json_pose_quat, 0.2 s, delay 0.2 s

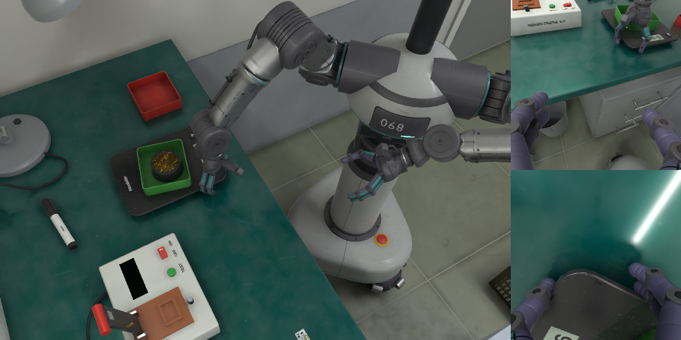R 285 -341 12, -1 0 -100, 98 -21 -1, 56, tips 0 -36 96, 8 30 97, -8 34 97. L 274 -72 126, 30 -79 -54, -93 -36 -1, 70, tips 0 41 96, 8 -40 97, -8 -40 97. Camera 763 -118 844, -53 -15 -84, -28 96 1
{"right": {"position": [0.285, -0.341, 0.012], "rotation": [0.003, -0.776, -0.630, 0.002], "gripper": 0.056, "thumb": [0.000, -0.036, 0.096], "index": [0.008, 0.030, 0.097], "middle": [-0.008, 0.034, 0.097]}, "left": {"position": [0.274, -0.072, 0.126], "rotation": [0.270, 0.722, -0.499, 0.396], "gripper": 0.070, "thumb": [0.000, 0.041, 0.096], "index": [0.008, -0.040, 0.097], "middle": [-0.008, -0.040, 0.097]}}

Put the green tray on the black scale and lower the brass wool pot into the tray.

{"right": {"position": [0.285, -0.347, 0.013], "rotation": [0.000, -0.776, -0.630, 0.002], "gripper": 0.054, "thumb": [0.000, -0.033, 0.096], "index": [0.008, 0.032, 0.097], "middle": [-0.008, 0.032, 0.097]}, "left": {"position": [0.274, -0.073, 0.126], "thumb": [0.000, 0.042, 0.096], "index": [0.008, -0.041, 0.097]}}
